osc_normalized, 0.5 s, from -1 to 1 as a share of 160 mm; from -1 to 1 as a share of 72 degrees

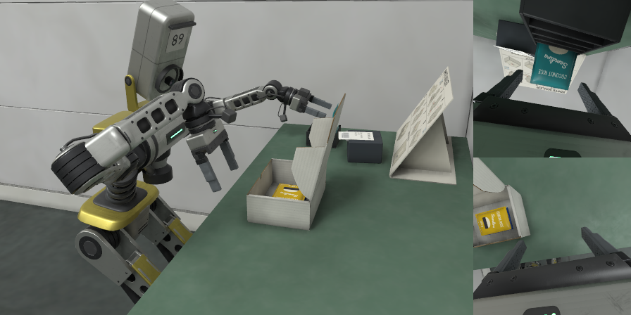R 356 -237 185, 37 1 -93, 2 -100 0, 110. L 458 502 124, 95 0 -32, -1 100 0, 110. Base. Camera 750 -1189 661, -33 86 -39, 94 34 -4

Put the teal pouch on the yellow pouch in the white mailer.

[0.000, 0.000, 0.000, 0.000, 0.000, 0.000, -1.00, 0.266, -0.001, -0.088, 0.000, 0.000, -0.004, -1.00, 0.000, 0.000, 0.000]
